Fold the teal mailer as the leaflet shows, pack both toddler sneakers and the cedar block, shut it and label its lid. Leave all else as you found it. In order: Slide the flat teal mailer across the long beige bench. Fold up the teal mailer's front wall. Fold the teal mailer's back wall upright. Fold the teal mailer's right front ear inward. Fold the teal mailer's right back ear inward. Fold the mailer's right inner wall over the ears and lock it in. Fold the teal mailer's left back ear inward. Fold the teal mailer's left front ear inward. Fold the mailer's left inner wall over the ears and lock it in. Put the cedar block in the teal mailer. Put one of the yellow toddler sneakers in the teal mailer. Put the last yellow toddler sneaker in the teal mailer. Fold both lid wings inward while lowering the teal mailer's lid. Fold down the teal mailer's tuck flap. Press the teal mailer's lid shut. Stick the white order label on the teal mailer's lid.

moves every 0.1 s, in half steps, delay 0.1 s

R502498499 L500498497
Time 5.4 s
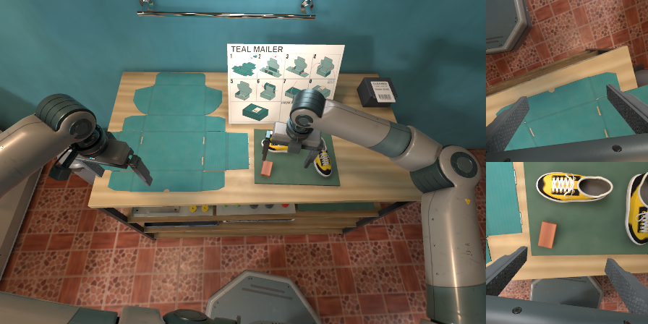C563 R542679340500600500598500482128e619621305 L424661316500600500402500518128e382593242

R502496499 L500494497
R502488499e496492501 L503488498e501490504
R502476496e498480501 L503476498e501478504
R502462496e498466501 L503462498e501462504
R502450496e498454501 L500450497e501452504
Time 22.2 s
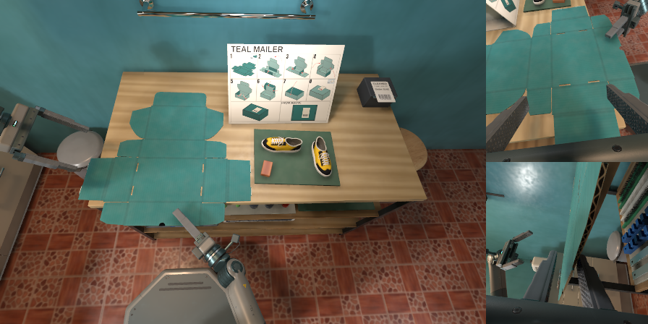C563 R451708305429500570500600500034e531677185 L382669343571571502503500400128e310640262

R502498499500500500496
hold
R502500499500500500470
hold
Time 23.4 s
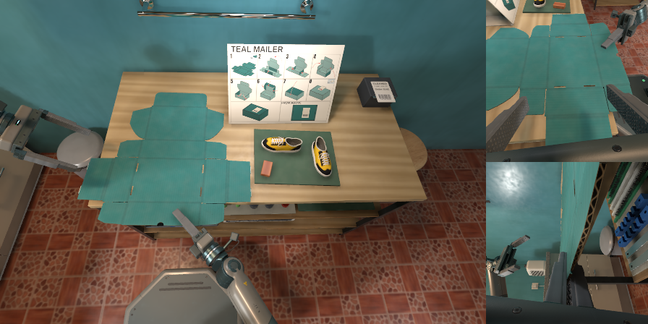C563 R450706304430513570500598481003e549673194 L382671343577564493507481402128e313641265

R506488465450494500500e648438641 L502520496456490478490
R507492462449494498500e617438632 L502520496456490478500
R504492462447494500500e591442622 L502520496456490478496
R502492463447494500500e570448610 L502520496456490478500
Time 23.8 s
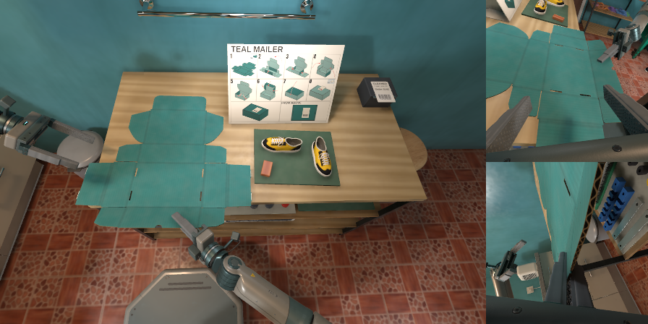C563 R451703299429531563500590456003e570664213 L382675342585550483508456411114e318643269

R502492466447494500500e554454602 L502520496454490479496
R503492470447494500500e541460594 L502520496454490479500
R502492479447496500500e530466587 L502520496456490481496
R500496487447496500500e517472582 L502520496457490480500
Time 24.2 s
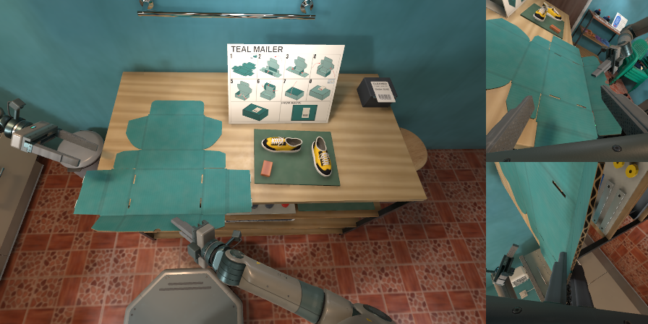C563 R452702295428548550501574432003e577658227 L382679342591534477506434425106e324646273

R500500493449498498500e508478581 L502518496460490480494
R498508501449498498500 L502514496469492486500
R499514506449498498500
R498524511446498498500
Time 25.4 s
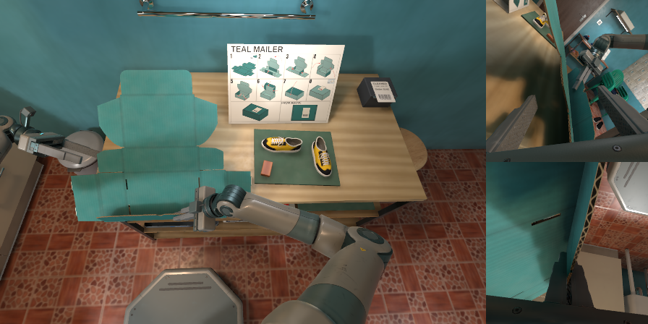C563 R451709301430571499504503400002e574646265 L383682342595521476503420440100e329647276

hold
hold
R499502506501500502500
hold
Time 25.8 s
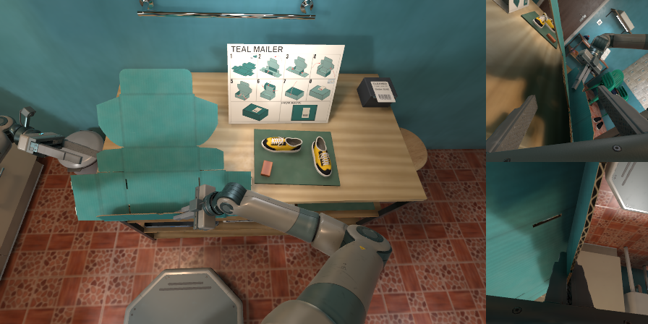C563 R451709301430571499504503400002e574646265 L383681342595521476503420440100e329647276

hold
hold
hold
L532498499
L563498500500500500495
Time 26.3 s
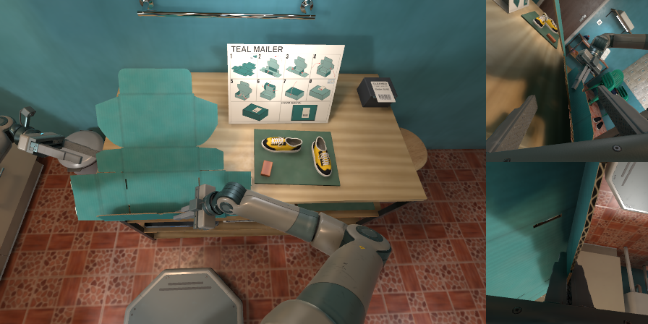C563 R451709301430571499504503400002e574646265 L383681342595521476503420440100e329647276

L591498502
L597498502500500500490
L600498503
L598498501500500500490
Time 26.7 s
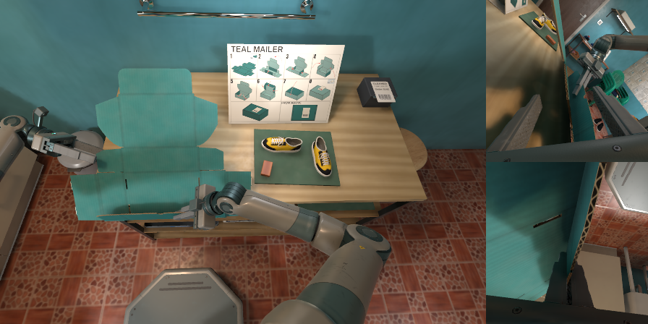C563 R451709301430571499504503400002e574646265 L396681342595521476503420440085e334652275

R499500506 L597498502
L592498503502500499489
L576498501
L556498501
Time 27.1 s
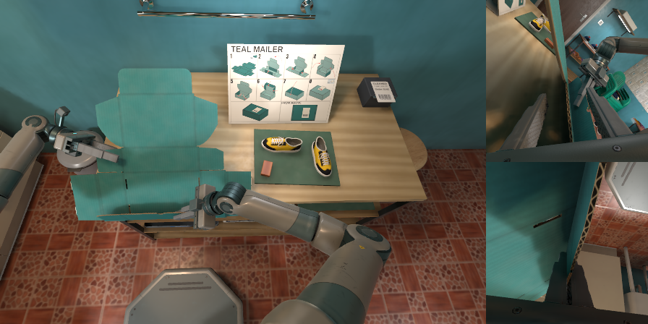C563 R451709301430571499504503400002e574646265 L412682343595521476502420440064e340655276

L532498499
hold
hold
L500498497500500500486
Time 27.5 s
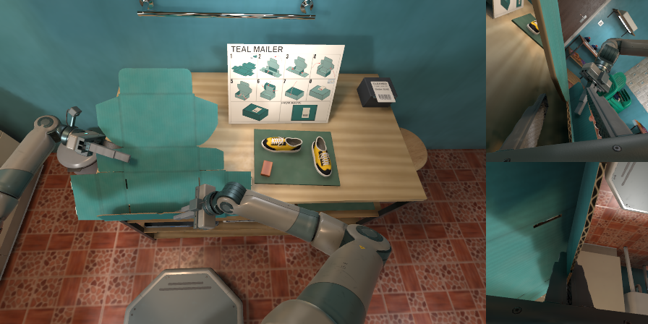C563 R451709301430571499504503400002e574646265 L417681343595521476502420440064e342656276

hold
hold
hold
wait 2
L500498500500500500460
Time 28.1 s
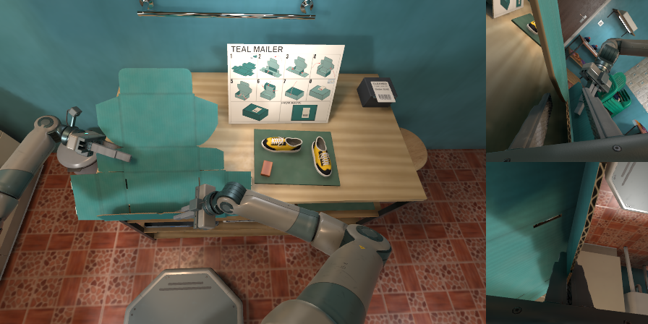C563 R451709301430571499504503400002e574646265 L417681343595521476502420440050e342656276

L500498500500500500460
L500498500500500500460
hold
hold
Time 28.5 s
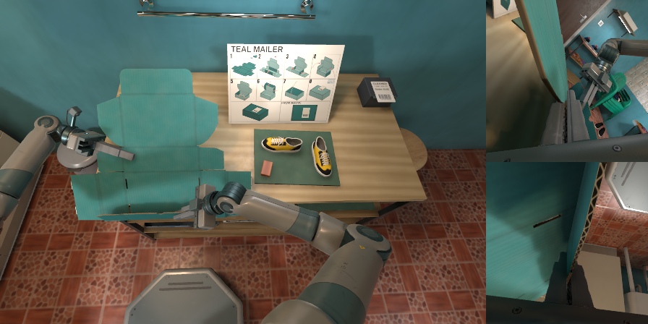C563 R451709301430571499504503400002e574646265 L417681343595521476502420440003e342656276

hold
R498498501 L500500500507500500500
R499492496504500502500 L500502500521500502500
R500488493 L500506503536500501500
R498484491506500501500 L500510503544500502500
R498482491504502502500 L500514503546500501500
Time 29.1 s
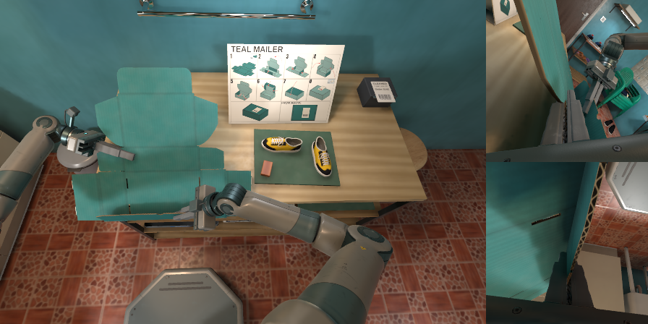C563 R451707300430571500504505400002e575646264 L417683344595525480503432426003e340657274

R498480491504502502500 L500516500547500502500
R498480491504502502500 L502520499548500501500
R498480491504500502500 L500522497550500503500
R497480492505500504500 L501524494550500503500
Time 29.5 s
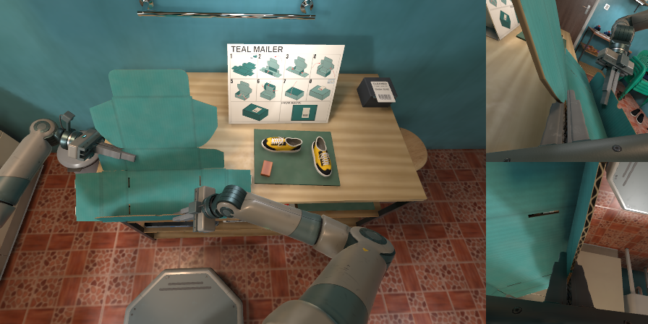C563 R452705299430571502504507400002e576646263 L417686344595530488503453412003e339659269

R498480494 L501524492548500504500
R498480494504500502500 L502526489547500502500
R499480496504500502500 L502528486548500501500
R499480496 L501532484548500501500
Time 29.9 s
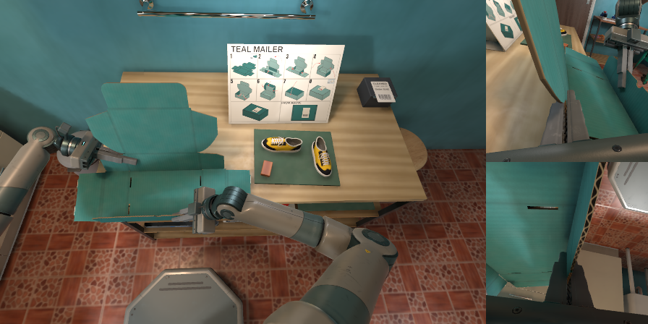C563 R451702298430571503504508400002e577645263 L417690343594533495504475403003e338663263

R499484498504502502500 L502538483548500501500
R499490498504502502500 L501534484538502501500
L502522489526502501500
hold
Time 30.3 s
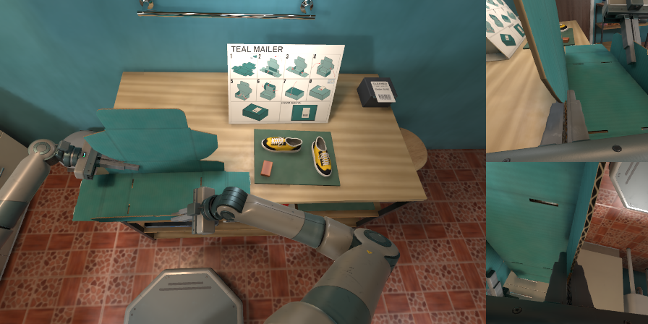C563 R451700298429571504504510401002e577645262 L417695341594535503504498400003e337666256

hold
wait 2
R499498498500500500500
hold
hold
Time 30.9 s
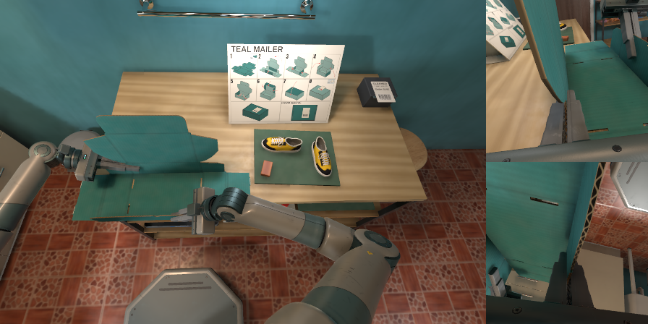C563 R451700298429571504504510401002e577645262 L417696341594535503504499400003e338666255

hold
R499500498500500500518
hold
hold
hold
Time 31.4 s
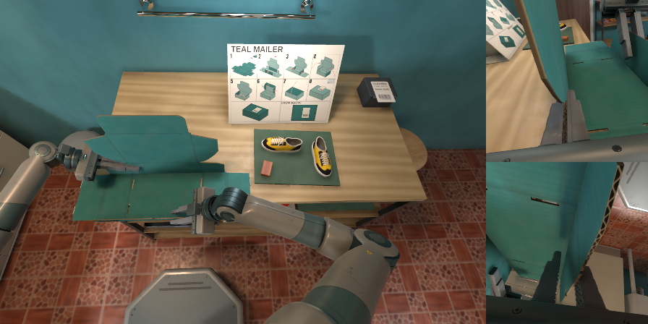C563 R451700298429571504504510401021e577645262 L417696341594535503503499400003e338666255

R509490496500500503500
R532468489499500508500
R556446481497500512500
R572430476495500516500
R577424472493498518500
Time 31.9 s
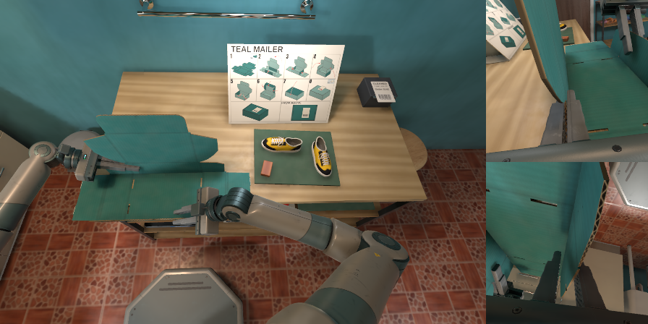C563 R457695296426568504503509400020e585638258 L417696341594535503504499400003e338666255

R578424474493498518500
R575434466493498518509
R577462450492498519500
R577490430492498519519
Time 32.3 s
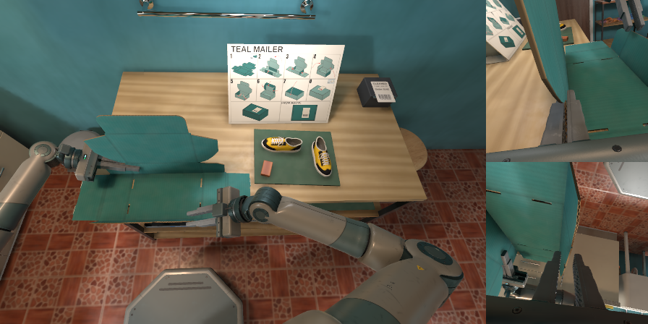C563 R469684291420560501503505400029e597623250 L417696341594535503503499400003e338666256

R577512420492500519500
R569528426493500518515
R550548450494500515500
R529568476497500512509
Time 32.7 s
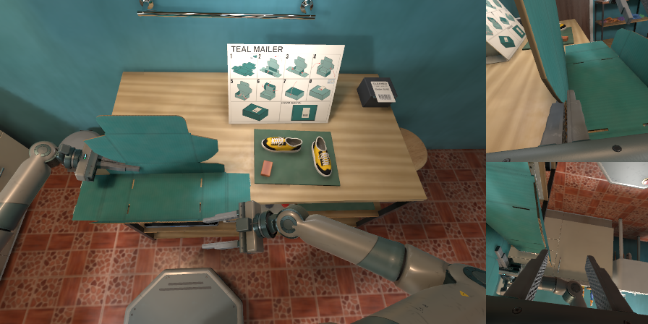C563 R482686280415552498503501400063e604615237 L417696341594535503503499400003e338666256

R510578497497498510500
R503570518499498506504
R505536544500500503500
R504504569
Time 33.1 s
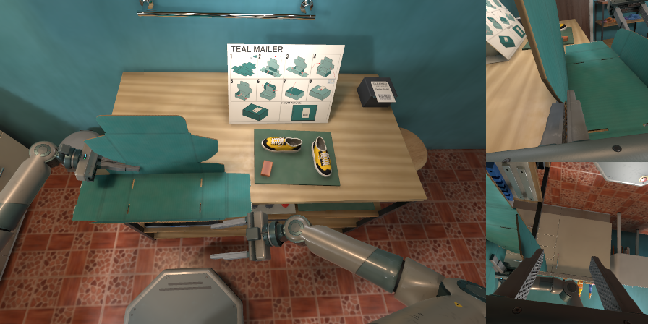C563 R484698281412547496504500400076e601624236 L417696341594535503503499400003e338666256

R495484586
R474480589
R449484578e466532565
R428488561
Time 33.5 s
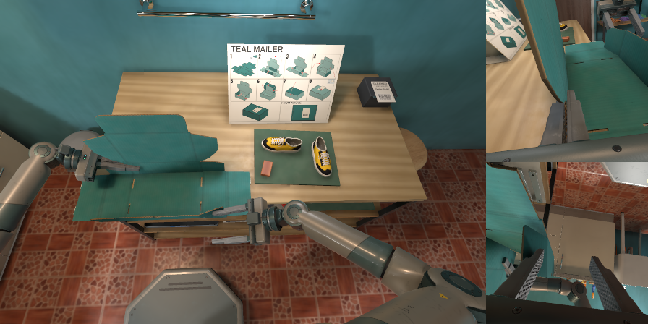C563 R483696293412547497504500400076e597628244 L417696341594534504504499400003e338667255

R413494538
R409500518 L499500496
R406508505
R418510497
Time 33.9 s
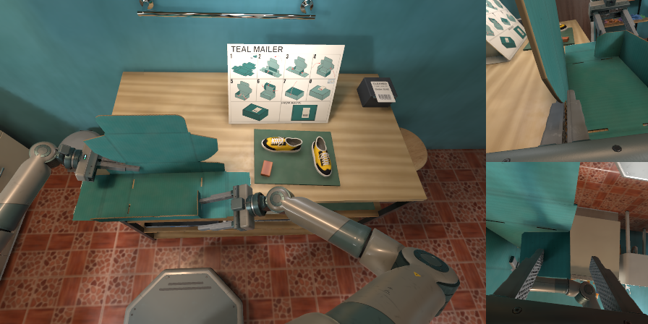C563 R468696299412547497503500400076e590634253 L417696341594535502503499400003e338666256

R445506496
hold
R490500497
R498500497500500500492
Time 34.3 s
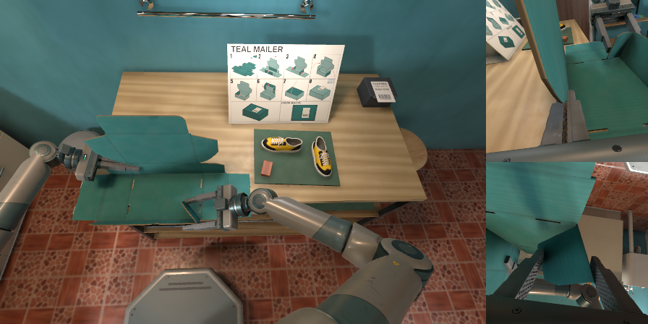C563 R461697299412547497503500400076e587637256 L417696341594535502503499400003e338666256

hold
hold
hold
R499498498500498500490
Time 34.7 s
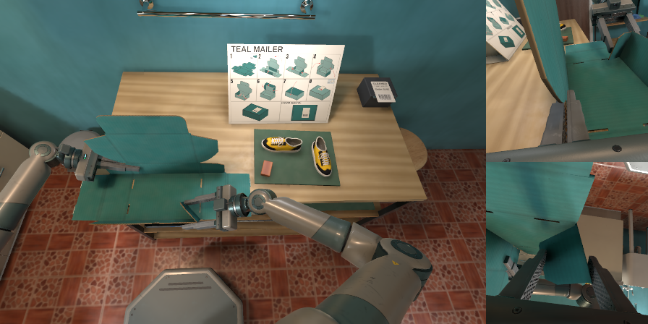C563 R461697299412547497503500400068e587638256 L417696341594535502503499400003e338666256

R499498498500498500490
R499498498500500500460
R500498500500500500490
R500500500500500500472
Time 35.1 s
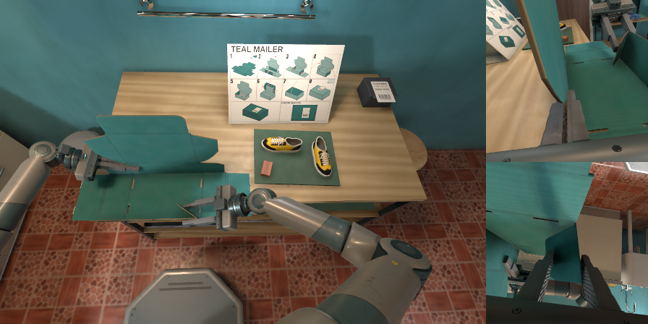C563 R461697299412547497504500400018e587638256 L417696341594535503503499400003e338666255

hold
R499498498
hold
R498498494500498500514
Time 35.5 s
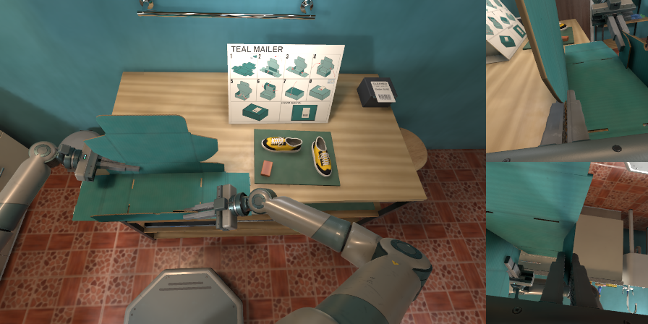C563 R461697300412547498503500400008e587637256 L417696341594535503504499400003e338666255

L500498497502500499500
hold
R499498498500498500497
hold
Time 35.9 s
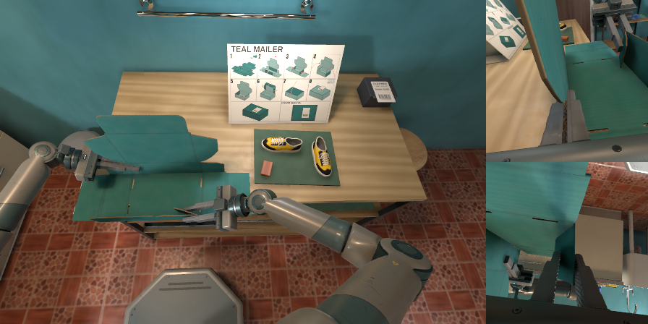C563 R461697299412547497503500400023e587637256 L417696341594535503504499400003e337666255

hold
R502496499
R530482500
R570462503
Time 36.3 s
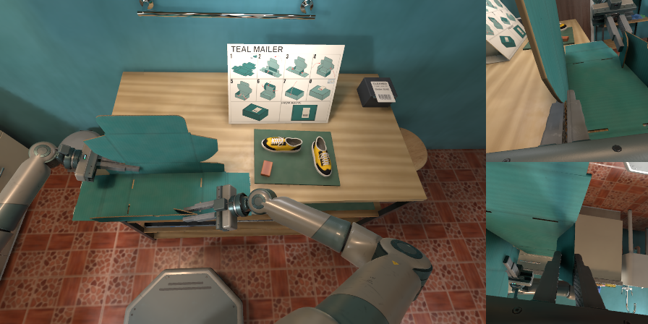C563 R463696299412547497504500400020e587637255 L417696341594535504504499400003e338667255

R602448509500500500503
R616444518
R605460546
R590484580501500502495
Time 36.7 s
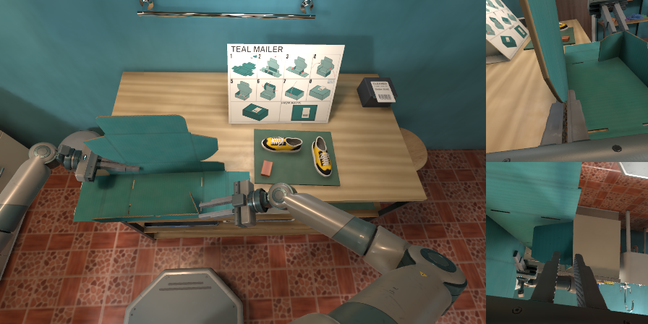C563 R479689302412547497503500400023e596627249 L418696340594535503504499400003e338667255

R572502606 L498500501
R566510618500500500494
R563512620e466518558
R564514622500500500496e461518564
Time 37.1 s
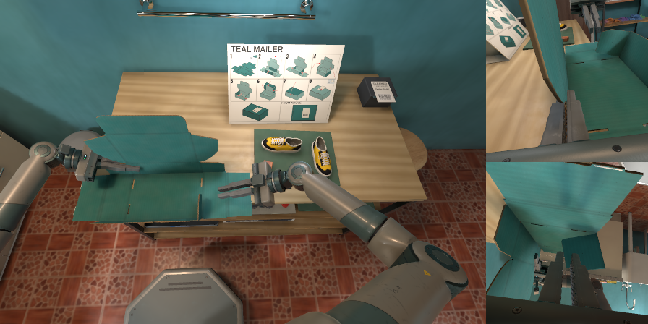C563 R491690320412547497504500400012e593629255 L417696341594535503504498400003e338666255

R553514620
R537512620502500499494
R516508618
R500508613
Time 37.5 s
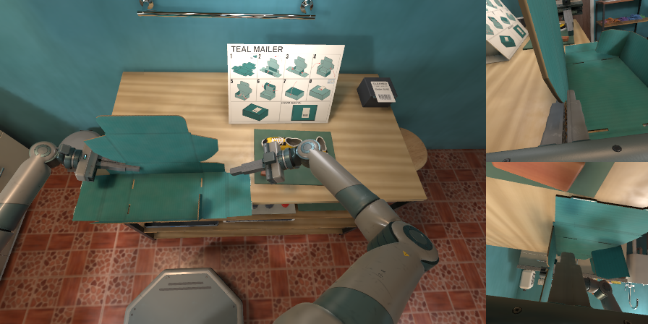C563 R498692340411546496504500400000e584632267 L417696341594535503504498400003e338666255

R470514583
R442522546
R424528505
R423526478
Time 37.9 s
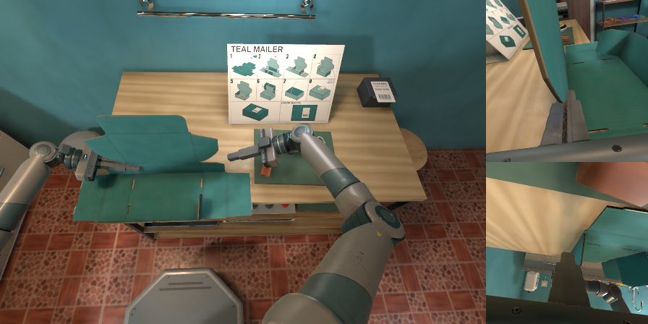C563 R491695351412547496504500400000e575636276 L417696341594535503504498400003e338666255

R440518453
R462508433e525502466
R472502423500502500500
R470498420
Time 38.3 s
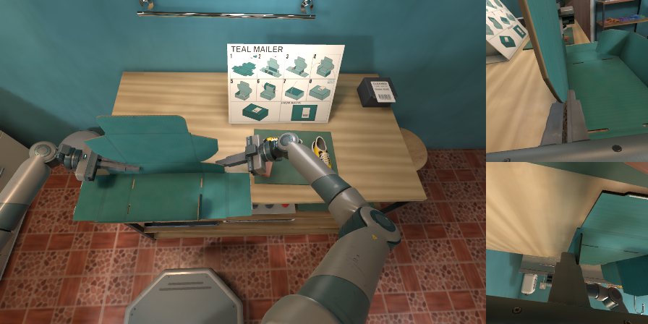C563 R484697342412547497504501400000e578638271 L417696341594535502503499400003e338666255

R453498428498504501500
R440496440498508501500
R427496460500512500500
R420496477500514500500
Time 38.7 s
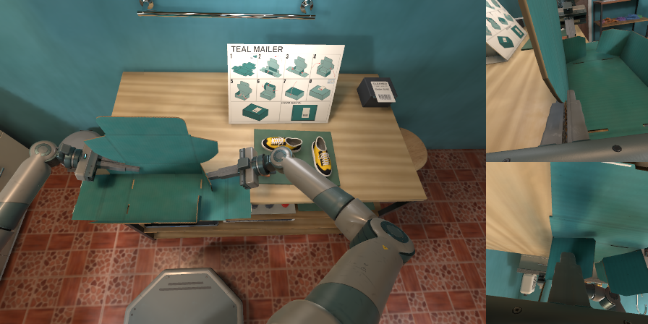C563 R475697332412547501499500400000e581638266 L417696341594535502502499400003e338666256

R417498500500516500500
R421498522501518502500
R433498540501516502500
R449498548501512502500
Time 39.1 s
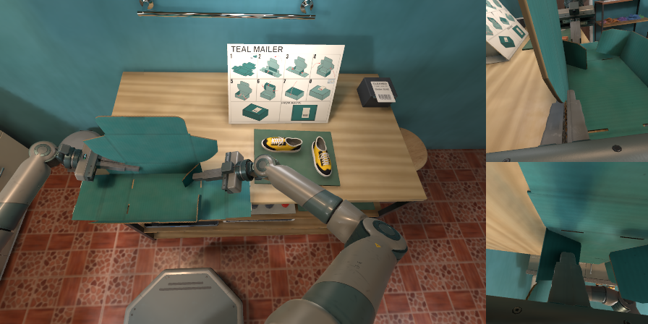C563 R463697334412547509490500401000e577641268 L417696341594535503504499400003e338666255

R468498541500508500500
R484498525
hold
hold
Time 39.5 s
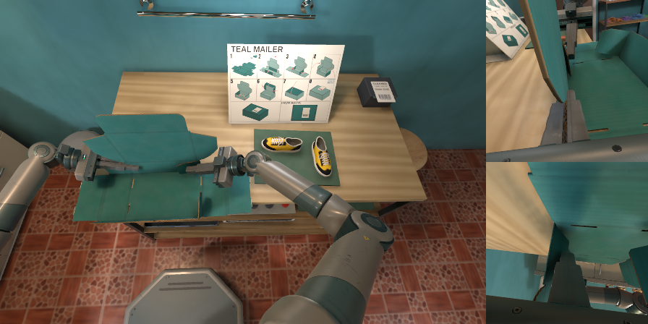C563 R459697339413547512487500401000e574642272 L417696341594535505506499400003e337667255

hold
R522496466503496500500e522490483
R551494434504490499500
R589492426512480493500
R615488436522474489500
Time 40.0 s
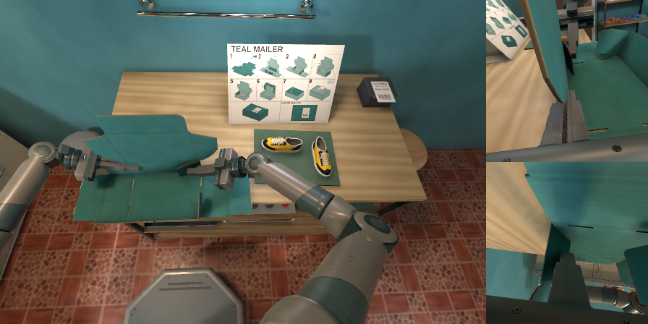C563 R463697334413547510489501401000e580639267 L417696341594535504504499400003e337667255

R625484446529470486500
R626482445534468485500
R623478440534466485500
R620476437534466485500
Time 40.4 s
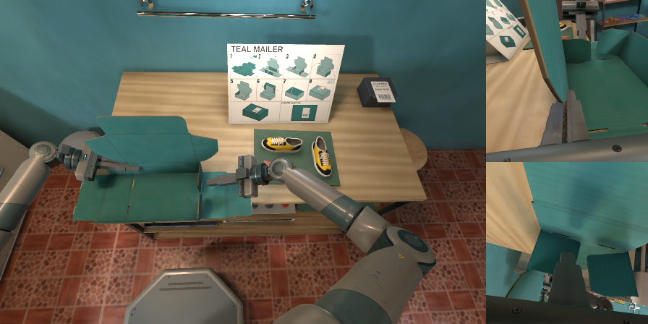C563 R483695325415553504506518402000e591630257 L417696341594535503504499400003e338667255

R619476436532466483500
R618482437532466483500
R618498444532466483500
R617518450532468483500
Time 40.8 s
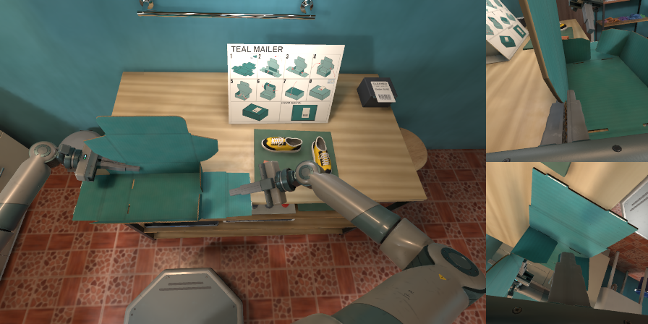C563 R503692314420561500526534410000e600619247 L417696341594535503504499400003e338667255

R616540458532468483500e525458464
R610556463531468484500e517472472
R581566472528472487500
R547570480522478489500
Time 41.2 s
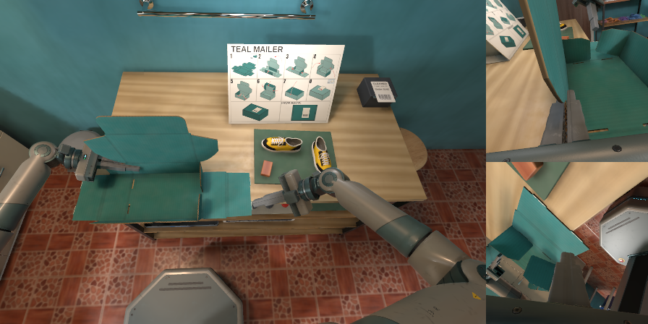C563 R521698308426568498545546424000e604613241 L417696341594535503504499400003e338666255

R505568486514486492500
R472562493
R452558496
R444550499
